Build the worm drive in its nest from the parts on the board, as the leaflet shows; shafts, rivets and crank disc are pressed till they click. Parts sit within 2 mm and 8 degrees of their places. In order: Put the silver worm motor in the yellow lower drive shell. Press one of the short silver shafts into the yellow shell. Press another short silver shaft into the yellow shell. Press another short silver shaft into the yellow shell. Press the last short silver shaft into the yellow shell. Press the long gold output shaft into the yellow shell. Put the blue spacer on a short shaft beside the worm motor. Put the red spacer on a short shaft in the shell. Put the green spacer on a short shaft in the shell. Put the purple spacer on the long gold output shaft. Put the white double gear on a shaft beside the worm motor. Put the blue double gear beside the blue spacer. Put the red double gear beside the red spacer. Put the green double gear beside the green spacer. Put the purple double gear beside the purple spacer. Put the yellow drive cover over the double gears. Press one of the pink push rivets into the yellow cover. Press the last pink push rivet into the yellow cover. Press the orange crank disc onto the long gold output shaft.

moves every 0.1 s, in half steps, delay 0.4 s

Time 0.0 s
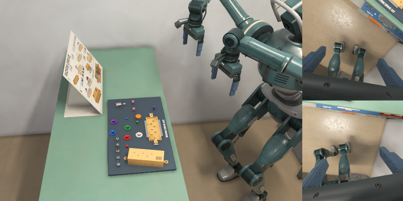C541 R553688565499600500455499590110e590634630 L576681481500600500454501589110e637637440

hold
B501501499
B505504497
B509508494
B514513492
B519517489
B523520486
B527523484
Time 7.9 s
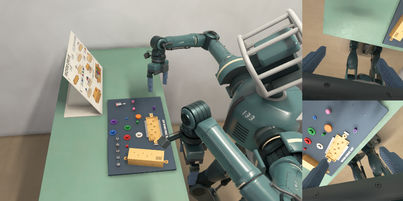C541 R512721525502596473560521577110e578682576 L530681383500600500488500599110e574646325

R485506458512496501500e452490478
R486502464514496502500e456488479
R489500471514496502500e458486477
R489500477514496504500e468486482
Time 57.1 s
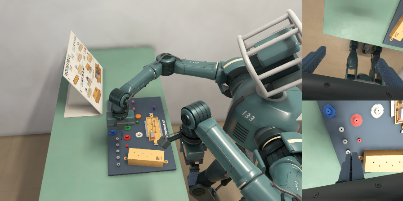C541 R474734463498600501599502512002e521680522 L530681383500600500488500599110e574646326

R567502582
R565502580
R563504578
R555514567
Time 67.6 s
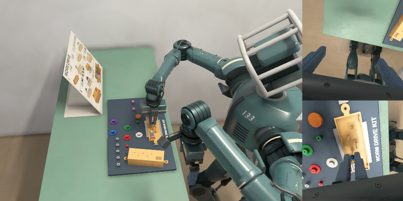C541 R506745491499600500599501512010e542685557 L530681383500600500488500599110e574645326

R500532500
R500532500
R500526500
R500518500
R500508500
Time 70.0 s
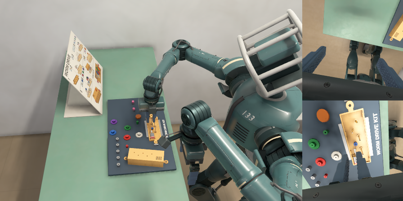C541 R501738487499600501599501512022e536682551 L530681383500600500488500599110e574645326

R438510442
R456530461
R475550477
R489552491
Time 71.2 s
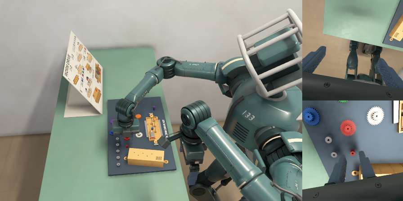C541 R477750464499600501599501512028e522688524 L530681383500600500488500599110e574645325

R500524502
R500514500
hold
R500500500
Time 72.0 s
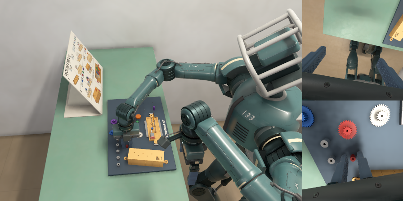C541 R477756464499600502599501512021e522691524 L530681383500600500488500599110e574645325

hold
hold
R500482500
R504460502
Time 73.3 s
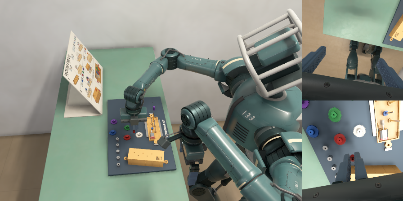C541 R487739474498600501599502512010e527683538 L530681383500600500488500599110e574645325

R541506541
R521516523
R507526509
R502518502
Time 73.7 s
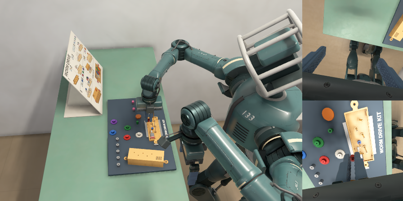C541 R503738490498600501599502512010e540682556 L530681383500600500488500599110e574646326

R500506500
hold
hold
R500506500
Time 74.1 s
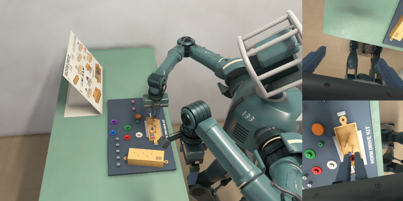C541 R509741496499600501599501512010e546682561 L530681383500600500488500599110e574646326

R500512500
R500514500
R498512500
hold
hold
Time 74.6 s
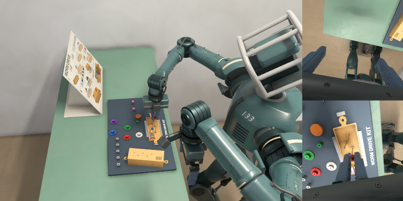C541 R509742496499600501599501512010e546683561 L530681383500600500488500599110e574646326

hold
R500512500
R500526500
R500532500
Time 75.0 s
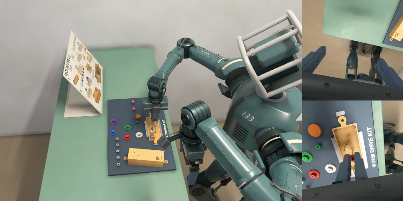C541 R509745496499600501599501512010e546684561 L530681383500600500488500599110e574646326

R500532500
R500526500
R500518500
R500510500
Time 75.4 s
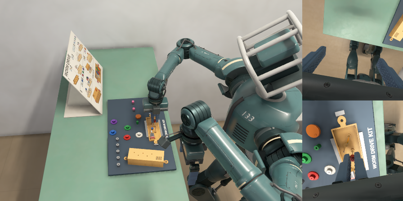C541 R509748496499600501599500512010e546685560 L530681383500600500488500599110e574646326

hold
hold
hold
R500500500500500500510
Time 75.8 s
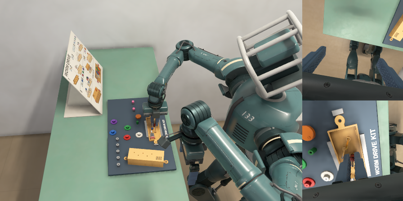C541 R509753496499600501599501512010e546687560 L530681383500600500488500599110e574646326

R500500500500500500507
hold
hold
hold
hold
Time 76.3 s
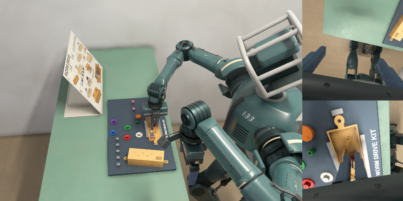C541 R509754496499600501599501512016e546687560 L530681383500600500488500599110e574646326

R500484500
R500466500
R500448500
R498438500500500500503
R486446502
R471464507500500500507
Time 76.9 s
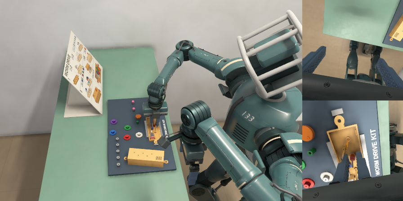C541 R509752496499600501599501512017e546687560 L530681383500600500488500599110e574646326

R448482512
R432496516500500500505
R429506518e482496484
R436516517e480498482
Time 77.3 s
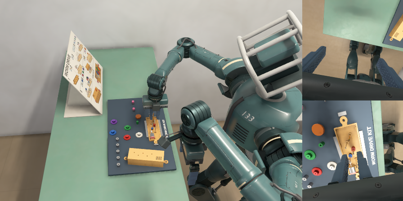C541 R507740497499600501599501512020e546683561 L530681383500600500488500599110e574646326

R454534511
R477548505
R492544503
R498534502
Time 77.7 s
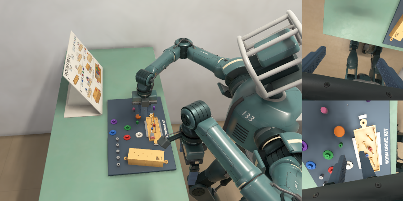C541 R494739500500600501599500512029e542682557 L530681383500600500488501599110e574645326

R500518500
hold
hold
R500500500
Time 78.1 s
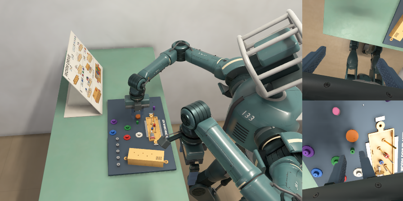C541 R488748502500600501599500512029e540685555 L530681383500600500488500599110e574645326

R500502500500500500494
R500512500
R500522500500500500497
R500524500
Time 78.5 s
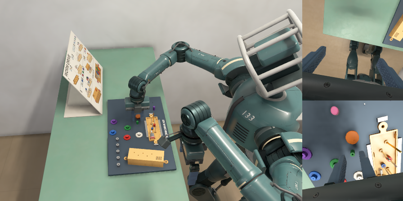C541 R488749502499600501599501512029e540686555 L530681383500600500488500599110e574645326

R500520500
R500514500
hold
hold
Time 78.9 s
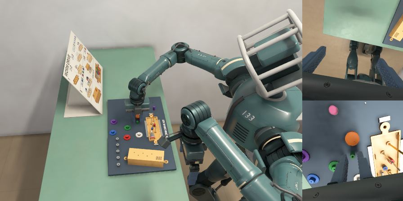C541 R488753502499600501599501512021e540687555 L530681383500600500488500599110e574645326

R500498498500500500479
hold
hold
hold
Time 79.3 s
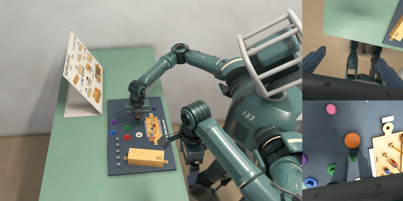C541 R488755502499600501599501512021e540688554 L530681383500600500488500599110e574645326

hold
hold
R500482500
R502458500
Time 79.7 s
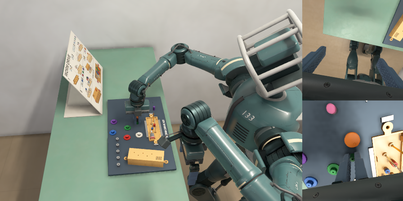C541 R488755501499600502599501512010e540688554 L530681383500600500488500599110e574645326

R506434501
R516424500
R544440499
R571466496
R571486496
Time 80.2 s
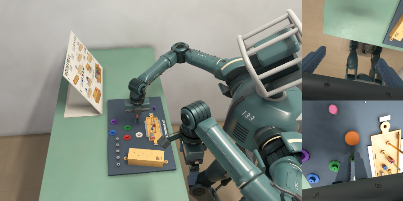C541 R488750501499600501599501512010e540686555 L530681383500600500488500599110e574645326

R557500499
R532516500
R512526499e505502505
R502518500e500498500
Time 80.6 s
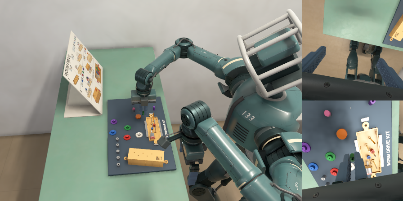C541 R497738501499600501599501512010e544682559 L530681383500600500488500599110e574645326

hold
hold
hold
R498506500
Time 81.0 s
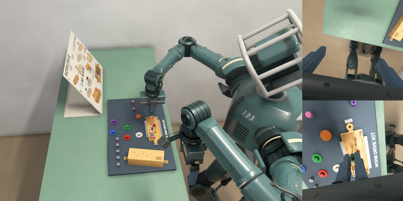C541 R505740501499600501599501512010e548682562 L530681383500600500488500599110e574645325

R498514500
R498514498
R500510500
R500506500
hold
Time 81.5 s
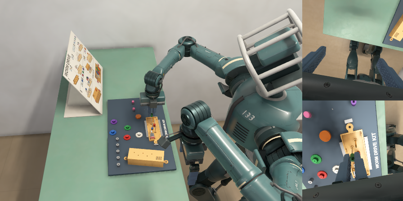C541 R505742501499600501599501512010e548683562 L530681383500600500488500599110e574645325

hold
hold
R500514500
R500526500
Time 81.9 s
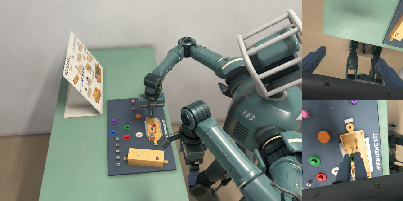C541 R505744500499600501599501512010e548683562 L530681383500600500488500599110e574645325

R500532500
R500532500
R500526500
R500518500
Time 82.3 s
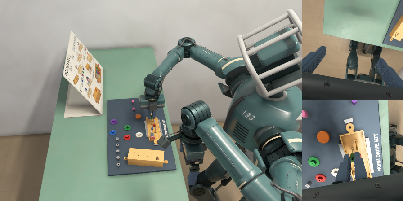C541 R505747500499600501599500512010e547684562 L530681383500600500488500599110e574645325

R500510500
hold
hold
R500500500500500500510
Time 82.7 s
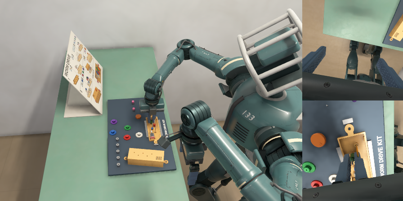C541 R505752500499600501599501512010e547686561 L530681383500600500488500599110e574645325

R500500500500500500507
hold
hold
hold
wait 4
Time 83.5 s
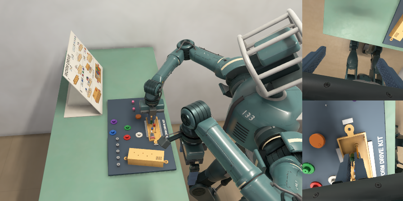C541 R505753500499600501599501512015e547686561 L530681383500600500488500599110e574645325

hold
R500482500
R500462500
R500438500
R500424504500500500503
R502430520
R507448539500500500505
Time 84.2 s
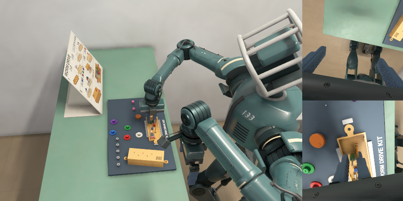C541 R505751500499600501599501512017e547686561 L530681383500600500488500599110e574645325

R511470564
R512492584500500500504
R512512590
R510530582
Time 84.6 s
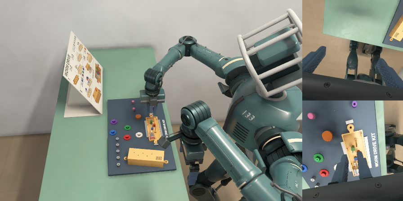C541 R505735503499600501599501512024e551681565 L530681383500600500488500599110e574645325

R508548555
R503558527
R501554510
R502540502
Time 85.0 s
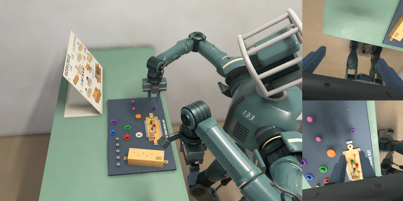C541 R508734519499600501599501512028e562680571 L530681383500600500488500599110e574645325

R500520500500500500500
hold
hold
hold
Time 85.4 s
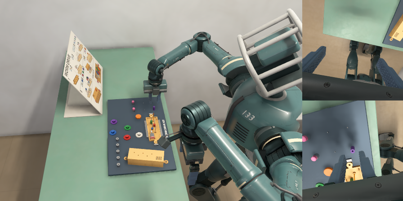C541 R509745527499600501599501512028e568682573 L530681383500600500488500599110e574645325

R500514500500500500494
R500528500500500500493
R500530500
R500524500
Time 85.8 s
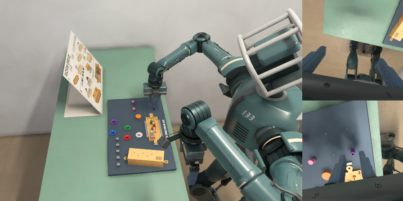C541 R509748527499600501599501512028e567683573 L530681383500600500488500599110e574645325

R500516500
hold
hold
R500498500500500500479
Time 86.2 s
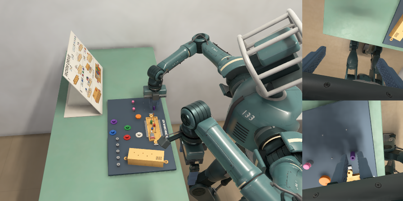C541 R509753527499600501599501512021e567684573 L530681383500600500488500599110e574645325

hold
hold
hold
hold
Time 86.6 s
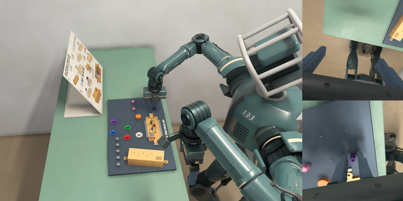C541 R509754527499600501599501512021e567684573 L530681383500600500488500599110e574645325

hold
R500484500
R500464500
R500442498
R501428492e500482502
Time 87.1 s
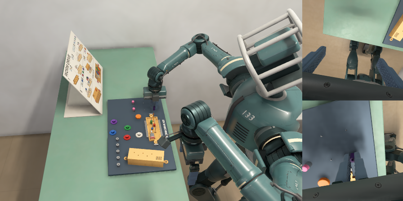C541 R509754527499600501599501512010e567684573 L530681383500600500488500599110e574645325

R499428472e481482494
R496440447
R496466429
R497488421
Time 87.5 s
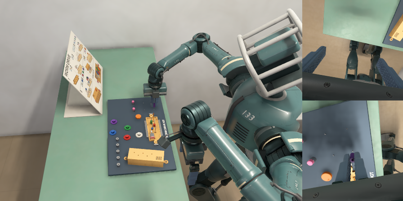C541 R509747527499600501599501512010e568683573 L530681383500600500488500599110e574645325

R498500433
R497506453
R499516478
R499524494
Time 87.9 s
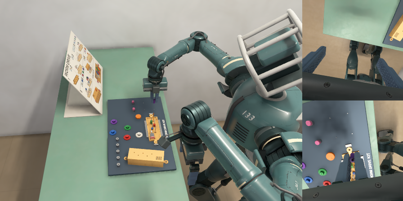C541 R508734514499600501599501512010e557680568 L530681383500600500488500599110e574645325

R500516500
hold
R500500500
hold
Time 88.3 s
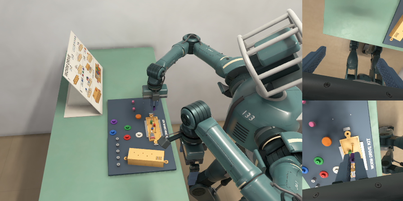C541 R508736506499600501599501512010e553681566 L530681383500600500488500599110e574645325

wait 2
R500506500
R500512500
R498514500
R498512500
hold
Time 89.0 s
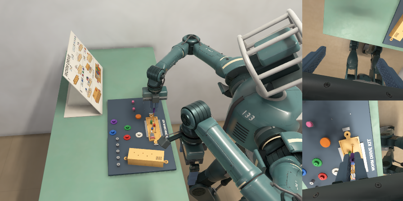C541 R508738506499600501599501512010e553682566 L530681383500600500488500599110e574645325

hold
hold
R500516500
R500534500
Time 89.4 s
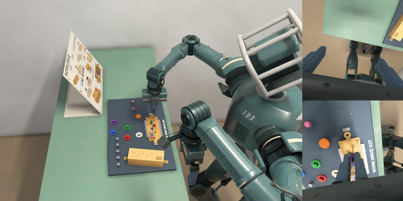C541 R507740506499600501599501512010e553682566 L530681383500600500488500599110e574645325

R500544500
R500544500e496504498
R500534500e496500498
R500522500e498504498
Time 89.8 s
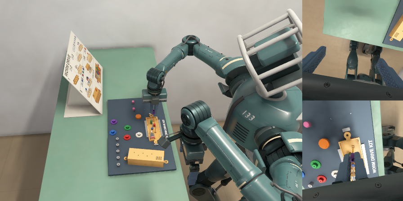C541 R507742506499600501599501512010e553683565 L530681383500600500488500599110e574645325

Re502508500
R500504500
hold
hold
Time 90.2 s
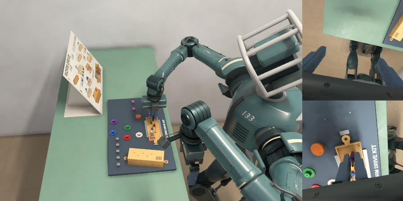C541 R508751506499600501599501512010e552685565 L530681383500600500488500599110e574645326

R500500500500500500510
R500500500500500500507
hold
hold
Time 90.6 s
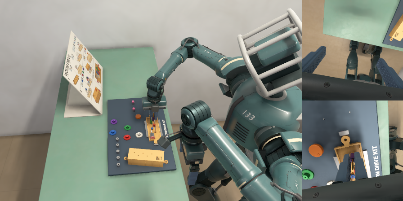C541 R508752506499600501599501512010e552685565 L530681383500600500488500599110e574645325

hold
hold
R500482500
R500462500
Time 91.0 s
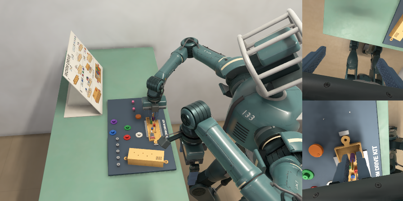C541 R508752506499600501599501512017e552685565 L530681383500600500488500599110e574645325

R500442500
R498430498500500500503
R491438489
R483458476500500498508
R467478454
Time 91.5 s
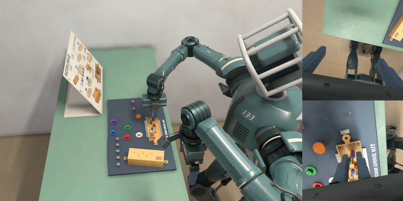C541 R508745506499600501599501512017e553683565 L530681383500600500488500599110e574645325

R453494436500500500510e436492448
R446502427
R448504427500500500505
R459522441
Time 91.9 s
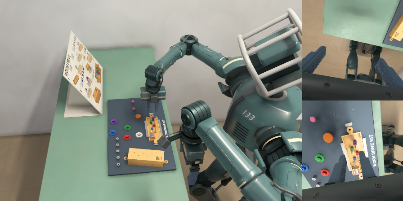C541 R505735502499600501599501512028e550681564 L530681383500600500488500599110e574645325

R469540458
R484550478500500502500
R495550493
R500546500
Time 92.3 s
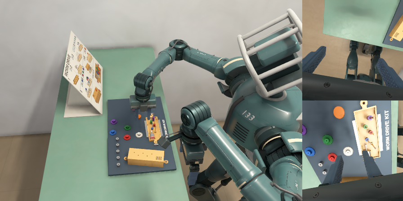C541 R493736485500600501599500512042e534681548 L530681383500600500488500599110e574645325

R500538500
R500520500
hold
hold
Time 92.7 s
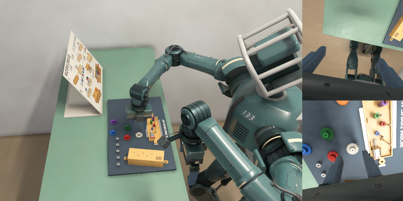C541 R490746482499600501599501512042e532685545 L530681383500600500488500599110e574645325

R500508500500500500487
R500516500500500500482
R500524500
R500526500
R500518500
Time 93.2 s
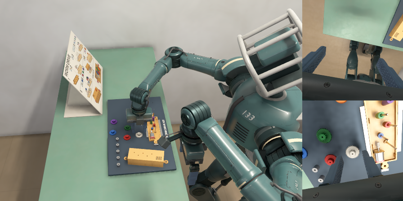C541 R491750482499600501599501512042e532687545 L530681383500600500488500599110e574645325

hold
hold
R500500500500500500476
hold
